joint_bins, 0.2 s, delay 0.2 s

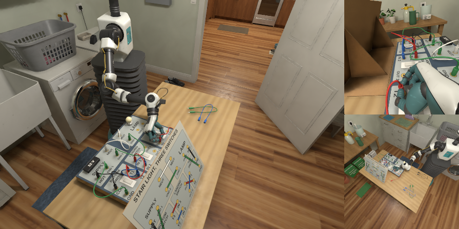R joints 10 47 80 -6 -74 136, 446 -689 63, 61 -34 -72, -50 -86 -1, 2, tips 18 34 106, 18 58 108, 6 45 63, -10 43 55, -22 42 50. Torso joints 367. Base. Camera 591 -1311 830, -10 73 -67, 99 16 3

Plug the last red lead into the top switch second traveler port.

127 128 127 127 129 129 0 129 131 126 129 126 126 128 128 128 128 128 129 128 128 128 128 128 128 128
